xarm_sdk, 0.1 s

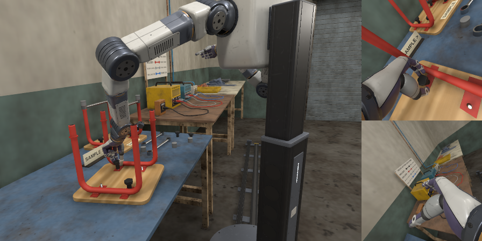R 570 -231 1260, 85 46 -25, 50 -86 11, 96, tips 15 -12 123, 21 106 124, 4 106 125, -13 107 122, -28 104 102. L 434 450 780, 0 0 -100, -100 -7 0, 38, tips 15 -19 124, 24 -73 125, 7 -72 125, -9 -39 59, -21 -39 54. Base. Camera -479 818 1201, 75 -62 -25, -65 -76 -4
right.set_servo_cartesian([570.5, -231.4, 1260.3, 156.2, -74.4, 52.9])
right.set_gripper_position(850)
right.move_thumb(14.9, -12.0, 123.1)
right.move_index(21.1, 105.7, 124.2)
right.move_middle(3.9, 106.3, 125.3)
right.move_ring(-12.5, 106.7, 121.6)
right.move_little(-28.1, 104.4, 102.2)
left.set_servo_cartesian([433.5, 449.8, 780.4, 180.0, -0.1, -86.2])
left.set_gripper_position(337)
left.move_thumb(15.0, -19.4, 124.3)
left.move_index(24.0, -73.1, 125.2)
left.move_middle(6.6, -71.7, 125.1)
left.move_ring(-9.3, -39.2, 59.3)
left.move_little(-21.3, -39.0, 54.4)
base.move(0.0, 0.0, 0.0)

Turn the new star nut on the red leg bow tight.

right.set_servo_cartesian([570.6, -231.3, 1260.3, 156.2, -74.4, 52.8])
left.set_servo_cartesian([435.3, 451.8, 781.1, 180.0, -0.1, -61.0])
left.set_gripper_position(360)
left.move_thumb(15.0, -19.5, 124.3)
left.move_index(24.0, -73.7, 125.2)
left.move_middle(6.0, -74.8, 125.4)
left.move_ring(-9.4, -39.5, 63.3)
left.move_little(-20.7, -39.1, 57.6)
base.move(-0.1, 0.1, 0.0)
